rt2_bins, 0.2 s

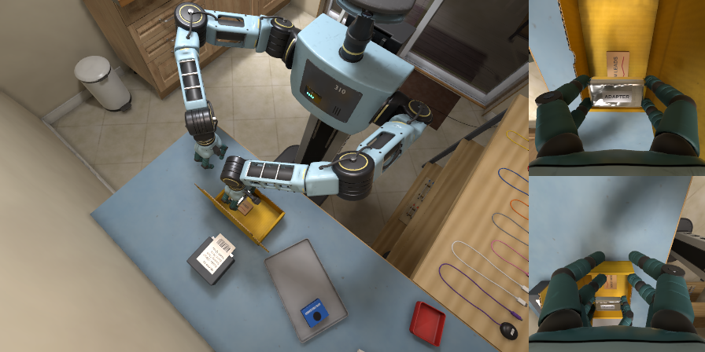R 470 -189 174, 0 0 -100, -100 0 0, 30, tips 19 -23 131, 19 23 131, -19 24 131, -19 -23 131. L 495 -35 117, -1 1 -100, 100 0 -1, 71, tips 19 44 131, 19 -43 131, -19 -43 131, -19 44 131. Base. Camera 658 185 963, -30 -23 -93, -66 75 3

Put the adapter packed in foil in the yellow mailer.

0 128 128 128 128 128 128 186 128 128 128 128 128 128 128 128 128 128 128 128 128 128 128 128 128 128 127 128 128 128 128 128 128 128 128 128 128 128 128 128 128 128
